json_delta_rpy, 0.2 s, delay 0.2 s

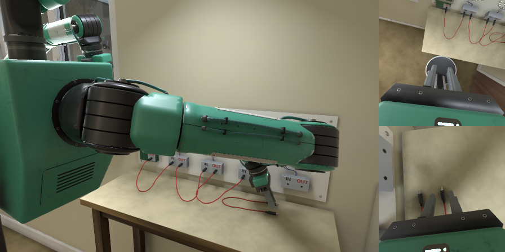R 627 -416 52, 9 -42 -91, -98 -22 0, 32. L 337 132 464, 20 4 -98, 15 -99 -1, 26. Camera -210 -586 532, 82 52 -23, 54 -84 0

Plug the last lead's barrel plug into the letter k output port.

{"right": {"position": {"x": -0.3, "y": 1.1, "z": -14.4}, "rotation": {"roll": 0.0, "pitch": 0.1, "yaw": -0.6}}}
